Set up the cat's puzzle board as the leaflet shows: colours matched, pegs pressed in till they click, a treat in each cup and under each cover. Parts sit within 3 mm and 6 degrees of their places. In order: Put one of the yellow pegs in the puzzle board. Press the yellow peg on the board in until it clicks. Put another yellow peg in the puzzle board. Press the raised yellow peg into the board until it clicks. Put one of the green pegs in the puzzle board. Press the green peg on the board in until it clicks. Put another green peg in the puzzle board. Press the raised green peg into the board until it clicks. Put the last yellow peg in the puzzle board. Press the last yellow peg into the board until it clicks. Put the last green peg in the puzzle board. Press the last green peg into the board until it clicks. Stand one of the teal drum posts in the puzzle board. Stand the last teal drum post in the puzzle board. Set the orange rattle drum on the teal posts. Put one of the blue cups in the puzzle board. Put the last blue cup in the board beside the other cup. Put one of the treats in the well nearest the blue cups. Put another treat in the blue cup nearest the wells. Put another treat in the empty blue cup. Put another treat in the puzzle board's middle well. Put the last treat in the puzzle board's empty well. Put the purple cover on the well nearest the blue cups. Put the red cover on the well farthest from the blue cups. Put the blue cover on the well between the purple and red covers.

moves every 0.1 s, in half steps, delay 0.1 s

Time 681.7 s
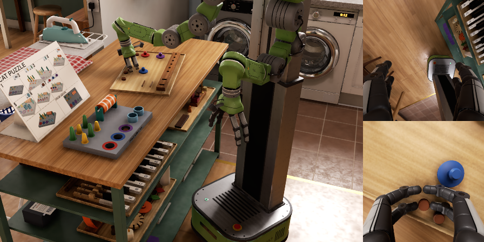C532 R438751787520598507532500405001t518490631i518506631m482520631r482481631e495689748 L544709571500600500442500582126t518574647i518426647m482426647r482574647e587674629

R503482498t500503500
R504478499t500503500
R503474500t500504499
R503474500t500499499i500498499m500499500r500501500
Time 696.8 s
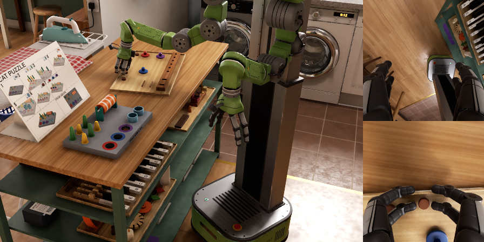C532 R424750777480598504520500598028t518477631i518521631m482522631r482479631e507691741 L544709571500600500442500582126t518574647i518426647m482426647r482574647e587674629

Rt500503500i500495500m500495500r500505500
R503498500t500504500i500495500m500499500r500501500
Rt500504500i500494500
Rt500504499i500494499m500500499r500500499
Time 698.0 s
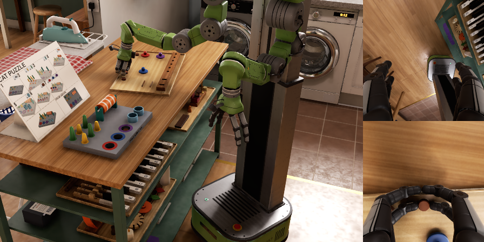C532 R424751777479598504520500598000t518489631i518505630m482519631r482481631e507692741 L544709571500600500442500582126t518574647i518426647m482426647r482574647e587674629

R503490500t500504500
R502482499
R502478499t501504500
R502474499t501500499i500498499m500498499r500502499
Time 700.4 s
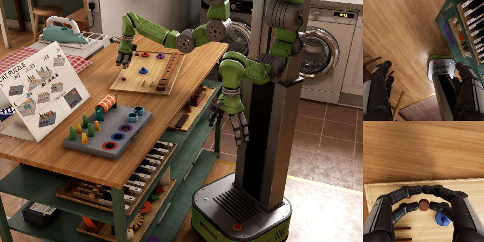C532 R428736766479598505519500598000t518491631i518504630m482518631r482482631e512690736 L544709571500600500442500582126t518574647i518426647m482426647r482574647e587674629

R532476393499496498500
R527480394499494498500
R522484393499494498500
R517486390497494500500
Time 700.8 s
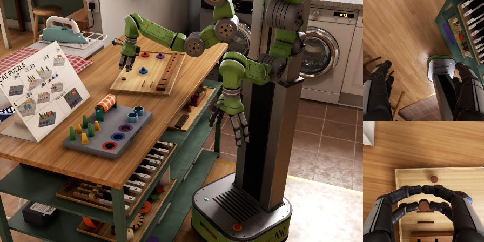C532 R434731744478598504516499599000t518491631i518504631m482518631r482482631e520691728 L544709571500600500442500582126t518574647i518426647m482426647r482574647e587674629

R513488388
R511490389499496498500
R510494387499494498500
R510494387497494500500
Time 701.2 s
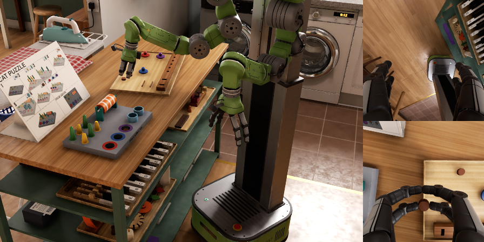C532 R437729721479598504513499599000t518491631i518504631m482518631r482482631e523691723 L544709571500600500442500582126t518574647i518426647m482426647r482574647e587674629

R511496389497494500500
R515496391497494500500
R521498391498494501500
R528500391498494501500
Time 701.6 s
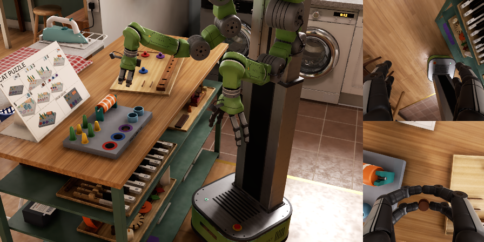C532 R439728697479598502509500600000t518491631i518504631m482518631r482482631e522691718 L544709571500600500442500582126t518574647i518426647m482426647r482574647e587674629

R535504393499494498500t500501499
R538508401499494498500
R539514415
R536518432497496500500
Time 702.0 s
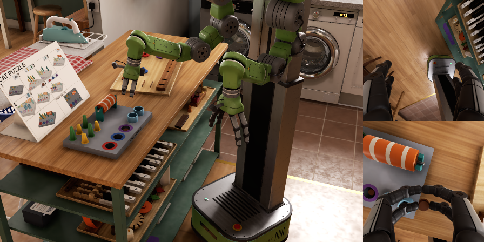C532 R445729675479598502505499600000t518491630i518504631m482518631r482482631e521691712 L544709571500600500442500582126t518574647i518426647m482426647r482574647e587674629

R531522451i500498498
R521522469
R511520484
R505514496
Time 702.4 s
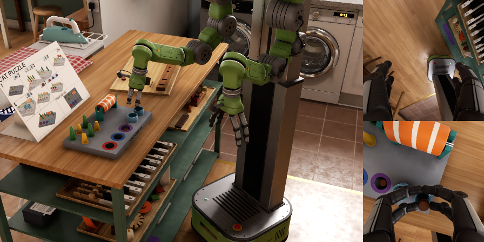C532 R451733663479598501503500600000t518491630i518504630m482518631r482482631e522692709 L544709571500600500442500582126t518574647i518426647m482426647r482574647e587674629

hold
hold
hold
hold
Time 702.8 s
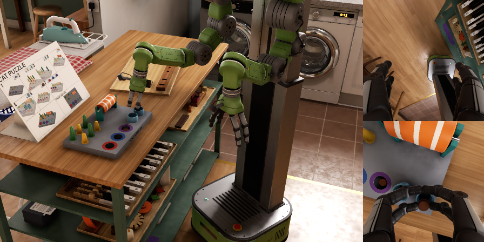C532 R451735662479598501503500600000t518491630i518504630m482518631r482482631e522693709 L544709571500600500442500582126t518574647i518426647m482426647r482574647e587674629

hold
hold
R501500504
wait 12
R501506502
R501512504
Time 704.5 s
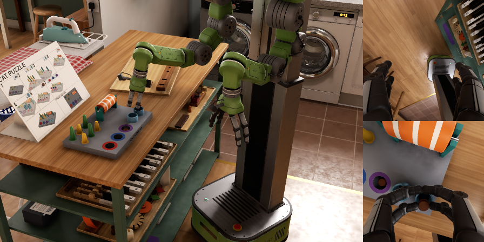C532 R451736662479598501503500600000t518491630i518504630m482518631r482482631e522693709 L544709571500600500442500582126t518574647i518426647m482426647r482574647e587674629

R501514504
R501510502
hold
R501502502
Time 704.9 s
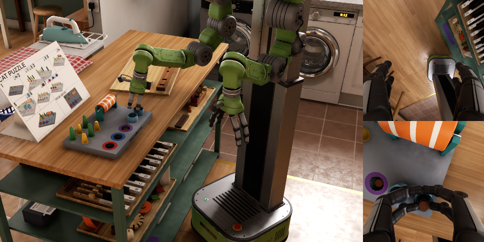C532 R451738663479598501503500600000t518491630i518504630m482518631r482482631e523694710 L544709571500600500442500582126t518574647i518426647m482426647r482574647e587674629

hold
R501500502
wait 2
Rt500502499
Rt500501499i500499499m500497498r500503498
Rt500493501i500508501m500502500r500498500
Rt500484501i500520501m500508500r500492500
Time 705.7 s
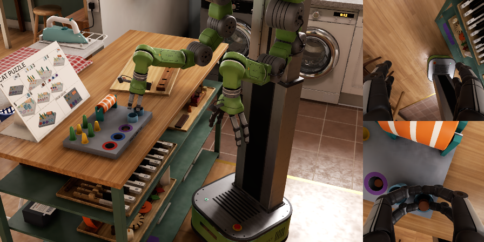C532 R451739663479598501503500600000t518491630i518505630m482518630r482482630e523694710 L544709571500600500442500582126t518574647i518426647m482426647r482574647e587674629

Rt500480501i500524501m500511500r500489500
Rt500485501i500519500
Rt500493500
hold
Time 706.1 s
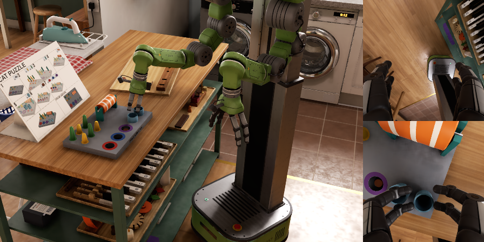C532 R451739663479598501503500600040t518471632i518527631m482528630r482472631e523694710 L544709571500600500442500582126t518574647i518426647m482426647r482574647e587674629

Ri500501500
Rt500501499
hold
R501498502
R501494502
R501490502
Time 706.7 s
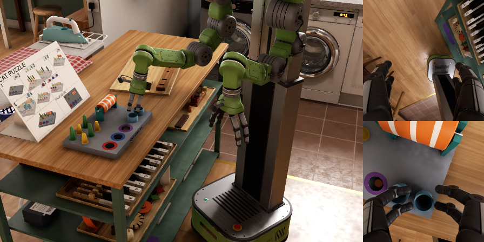C532 R451738663479598501503500600042t518471631i518529631m482529630r482471630e523694710 L544709571500600500442500582126t518574647i518426647m482426647r482574647e587674629

R501482502
R501474502
R501466502
R498462511
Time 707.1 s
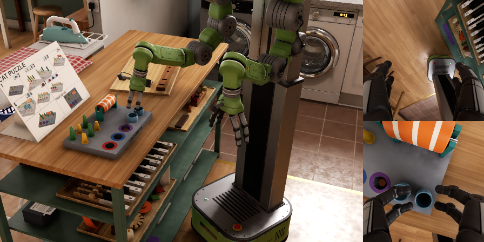C532 R451734663479598500503500600042t518471630i518529631m482529630r482471630e522693709 L544709571500600500442500582126t518574647i518426647m482426647r482574647e587674629

R493456533498502501500
R483456560498504504500
R474466585498506507500
R466476601496506508500 L502498503
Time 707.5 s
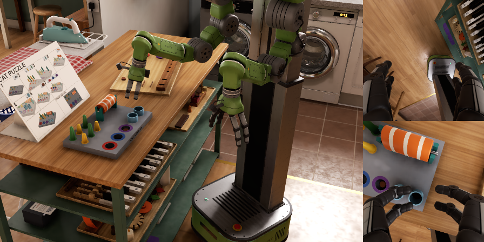C532 R449726671477597499505502600042t518471630i518529631m482529630r482471630e523691712 L544709571500600500442500582126t518574647i518426647m482426647r482574647e587674629

R461486605498506507500
R459490604500508507500
R457494603502508506500
R456498601502508506500
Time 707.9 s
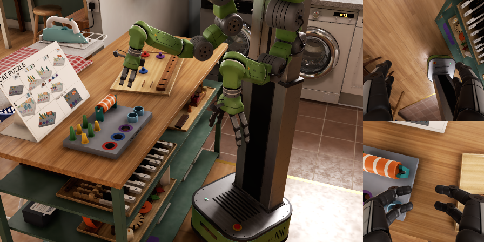C532 R440723693472596499510504599042t518471630i518529631m482529630r482471630e525691718 L544709571500600500442500582126t518574647i518426647m482426647r482574647e587674629

R455500602502508506500
R457500603504508505500
R459502604504508505500
R460504603504508502500
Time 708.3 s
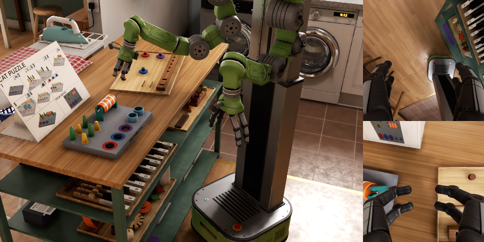C532 R431723715469595501515503599042t518471630i518529631m482529630r482471630e522691722 L544709571500600500442500582126t518574647i518426647m482426647r482574647e587674629

R461504605504508502500
R464504605504506502500
R468508607504506502500
R474508608503506500500
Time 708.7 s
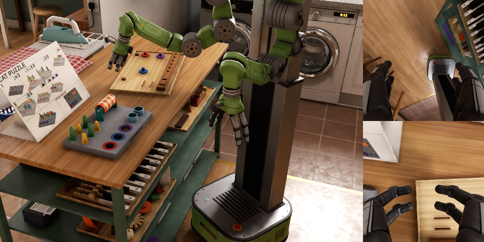C532 R423724737469595504520502598042t518471630i518529631m482529630r482471630e516691726 L544709571500600500442500582126t518574647i518426647m482426647r482574647e587674629

R479508609504508499500
R482508609
R487510608503506500500
R492510609503506500500
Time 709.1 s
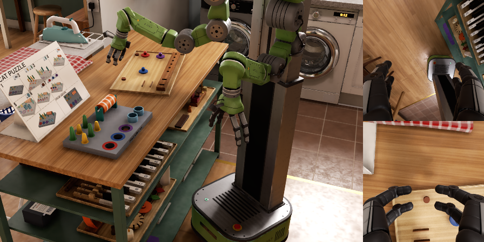C532 R418727760470595507524500597042t518471630i518529631m482529630r482471630e509689733 L544709571500600500442500582126t518574647i518426647m482426647r482574647e587674629

R498510610503506498500
R503510610502506496500
R506512611502506496500
R512514609500506497500
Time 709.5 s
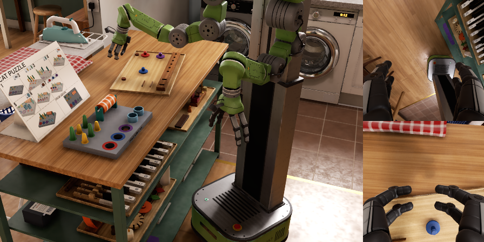C532 R418729784472596509528499596042t518471630i518529631m482529630r482471630e503686743 L544709571500600500442500582126t518574647i518426647m482426647r482574647e587674629

R517514608500506497500
R523514606500506497500
R527516605500506497500
R533518603500504497500
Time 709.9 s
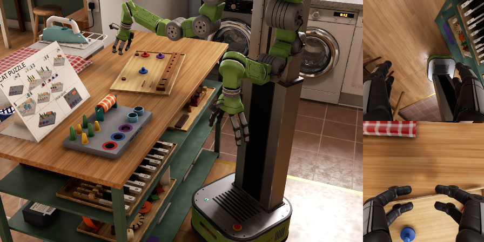C532 R421733807476597509532499595042t518471630i518529631m482529630r482471630e499682754 L544709571500600500442500582126t518574647i518426647m482426647r482574647e587674629

R537520602499504496500
R540522595498504497500
R538522584498504497500
R535524569499504498500
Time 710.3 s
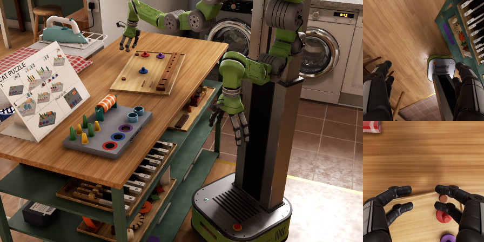C532 R429738827479597508535500594042t518471630i518529631m482529630r482471630e497676767 L544709571500600500442500582126t518574647i518426647m482426647r482574647e587674629

R530522553500504497500
R524522535
R513518518500502500500
R508512507
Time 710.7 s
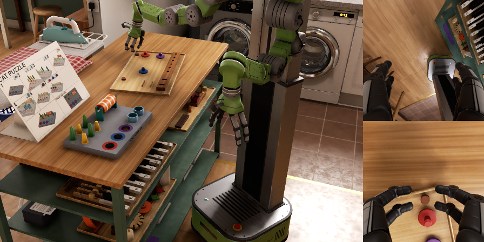C532 R434743838481598507536500593042t518471630i518529631m482529630r482471630e497672775 L544709571500600500442500582126t518574647i518426647m482426647r482574647e587674629

R502504503
R503500500
hold
hold
hold
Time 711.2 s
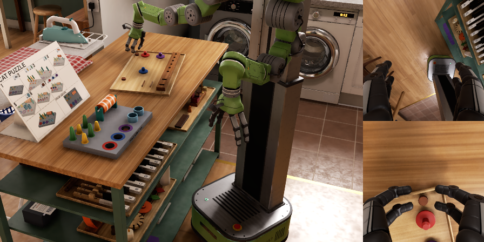C532 R434745838481598508537500593042t518471630i518529631m482529630r482471630e497672776 L544709571500600500442500582126t518574647i518426647m482426647r482574647e587674629

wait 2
R503498498
hold
R503498498
hold
R503498498
Rt500502500i500498500m500498500r500502500
R503502498t500505500i500495500m500495500r500505500
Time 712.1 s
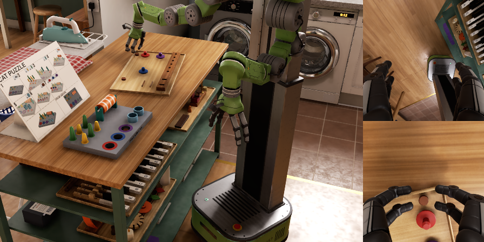C532 R434745838481598508537500593042t518471630i518529631m482529630r482471630e497672776 L544709571500600500442500582126t518574647i518426647m482426647r482574647e587674629

R503510498
R504518499i500495500m500495500r500505500
R503522500t500502500i500495500m500495500r500505500
R503520500t500502500i500495500m500495500r500505500
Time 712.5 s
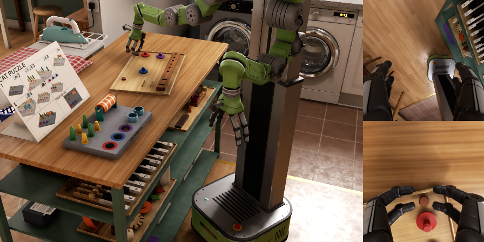C532 R435747838481598508537500593033t518476631i518525631m482525630r482476630e497672776 L544709571500600500442500582126t518574647i518426647m482426647r482574647e587674629

R502514499t500502500i500495500m500495500r500505500
R502508499t500503500i500495500m500495500r500505500
Rt500503500i500495500m500495500r500505500
Rt500504500i500495500m500501500r500500501
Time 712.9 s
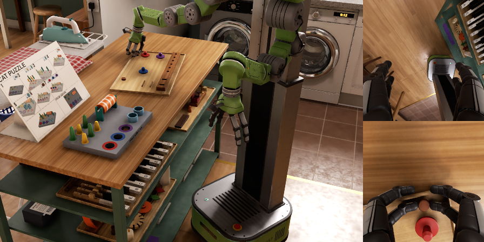C532 R434751838481598507537500593025t518478631i518519631m482519630r482481630e496672776 L544709571500600500442500582126t518574647i518426647m482426647r482574647e587674629

Rt500504500i500495500m500501500r500499500
Rt500504500i500495500
Rt500504500i500495500
Rt500504500i500495500
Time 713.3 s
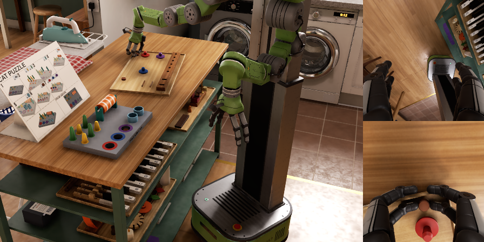C532 R434751838481598508537500593014t518483631i518513631m482520631r482481631e496672776 L544709571500600500442500582126t518574647i518426647m482426647r482574647e587674629

Rt500504500i500495500
Rt500503500i500495500
Rt500503500i500495500
Rt500503500
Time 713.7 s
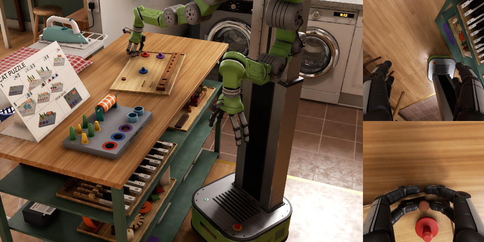C532 R434751838481598508537500593003t518488631i518507631m482520631r482481631e496672776 L544709571500600500442500582126t518574647i518426647m482426647r482574647e587674629

Rt500503500
R504494499t500503500
R504490499t500504500
R503484500
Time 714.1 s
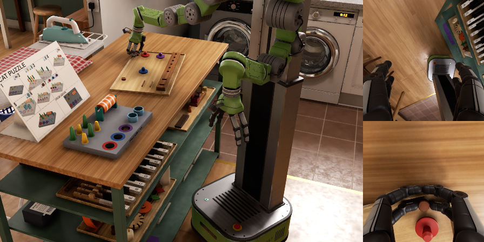C532 R434751838481598508537500593000t518491631i518505631m482520631r482481631e496673776 L544709571500600500442500582126t518574647i518426647m482426647r482574647e587674629

R502480499t500504500
R503474498t500500499i500498499m500499500r500502500
R504472499t500501497i500495497m500496498r500504498
R503480500
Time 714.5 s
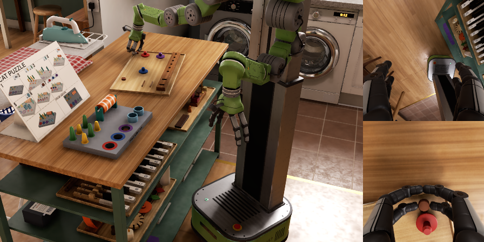C532 R434747838480598508537500593000t518493632i518506632m482520631r482481631e497673775 L544709571500600500442500582126t518574647i518426647m482426647r482574647e587674629

Rt500502498
R502496499t500502499m500497499r500503499
hold
hold
hold
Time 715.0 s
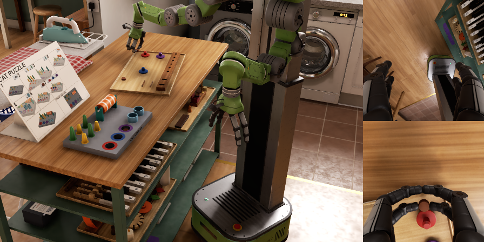C532 R434745838481598508537500593000t518492630i518504630m482518630r482482630e497672775 L544709571500600500442500582126t518574647i518426647m482426647r482574647e587674629

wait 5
R497480492500498500500t500501499i500497498
R488462481499496498500
R473454461499494498500
R462458441498492497500
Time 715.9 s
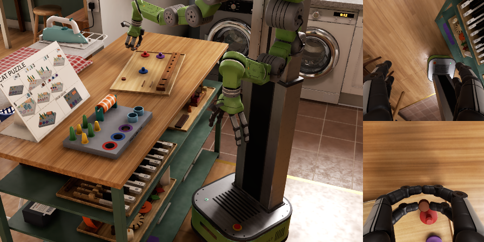C532 R432740835481598507535500594000t518491630i518504630m482518630r482482630e496672774 L544709572500600500442500582126t518574647i518426647m482426647r482574647e587674629

R451460422498490497500
R445464411498488497500
R446470406498486497500
R451472402496486495500
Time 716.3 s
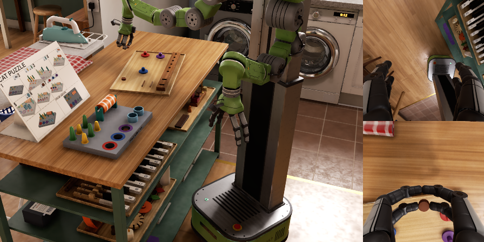C532 R420731816483598504526501596000t518491630i518504630m482518630r482482630e491671765 L544709571500600500442500582126t518574647i518426647m482426647r482574647e587674629

R455476398496486495500
R459478396496486498500
R463480395496486498500
R466480393498486497500
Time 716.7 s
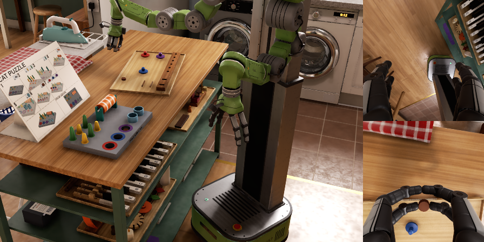C532 R411728797485599501518502598000t518491630i518504630m482518630r482482630e488671758 L544709571500600500442500582126t518574647i518426647m482426647r482574647e587674629

R472482391499486498500
R475484388499486498500
R480486387499484498500
R484486389500484497500t500501499
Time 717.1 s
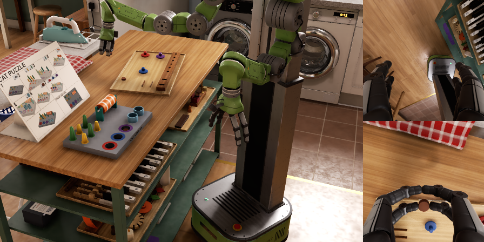C532 R405724774486599499508502600000t518491630i518504630m482518630r482482630e485672748 L544709571500600500442500582126t518574647i518426647m482426647r482574647e587674629

R490488387498486497500
R493486388499486498500i500498498
R499488386499486498500
R500488384500484500500i500498499
